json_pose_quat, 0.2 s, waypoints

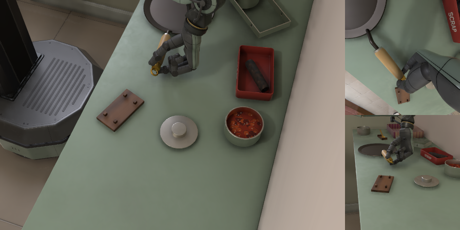R 671 -184 48, -72 -51 -47, 52 6 -85, 8, tips 19 37 148, 21 75 150, 8 54 76, -13 52 67. Camera 1009 -949 1122, -19 49 -85, 93 36 0
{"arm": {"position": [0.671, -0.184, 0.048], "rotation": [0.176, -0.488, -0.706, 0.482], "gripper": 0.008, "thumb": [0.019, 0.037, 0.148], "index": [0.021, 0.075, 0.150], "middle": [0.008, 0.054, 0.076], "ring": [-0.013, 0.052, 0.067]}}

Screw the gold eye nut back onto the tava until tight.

{"arm": {"position": [0.672, -0.184, 0.049], "rotation": [0.169, -0.492, -0.709, 0.477], "gripper": 0.000, "thumb": [0.021, 0.051, 0.143], "index": [0.024, 0.060, 0.145], "middle": [0.008, 0.055, 0.076]}}
